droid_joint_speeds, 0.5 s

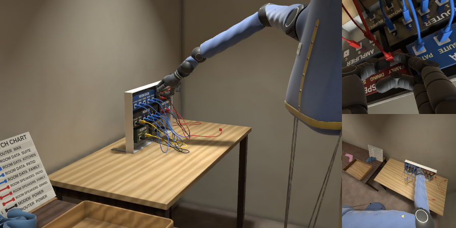R joints 28 97 -60 86 -15 -12 50, 657 -1020 1096, 64 -36 -68, 71 61 35, 0, tips 0 -31 165, 15 -3 168, -15 -25 119. Torso joints 916. Base. Camera 655 1443 1573, -3 -97 -23, -100 3 0

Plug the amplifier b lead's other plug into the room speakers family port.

[0.00, 0.00, 0.00, 0.00, 0.00, 0.00, 0.00, 1.00, 0.000, 0.000, 0.000, 0.000, 0.000, 0.000, 0.000, 0.000, 0.000, 0.000, 0.000, 0.000, 0.000]
